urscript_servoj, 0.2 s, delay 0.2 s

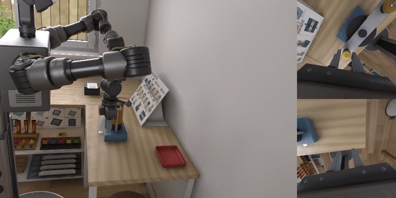R joints 109 25 -115 135 -67 0 16, 380 -181 961, 0 0 -100, 1 -100 0, 32. L joints 114 22 -120 112 -63 14 -72, 485 170 996, 0 0 -100, -94 -35 0, 33. Torso joints 754. Base. Camera 161 -1164 1556, 35 85 -39, 94 -32 13
servoj([1.8938, 0.4330, -2.0008, 2.3619, -1.1628, 0.0082, 0.2878]) # right
rq_move(181) # right
servoj([1.9962, 0.3782, -2.0860, 1.9618, -1.1035, 0.2391, -1.2513]) # left
rq_move(178) # left
set_torso([0.754])
set_base([0.000, 0.000, 0.0000])

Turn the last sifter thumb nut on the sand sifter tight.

servoj([1.9504, 0.4031, -2.0099, 1.9554, -1.1768, 0.2218, -0.2551]) # left
set_base([0.000, 0.000, -0.0001])
